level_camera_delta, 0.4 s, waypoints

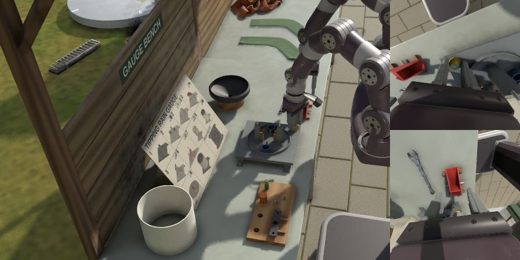R 312 1185 1609, -7 96 -26, 96 0 -28, 56. L 249 1220 1451, 0 100 0, -73 0 -69, 30. Base. Camera 1274, -7 64 77, 99 11 0

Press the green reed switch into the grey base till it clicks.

R500500500500500500500 L508470482502501502500 B500500500
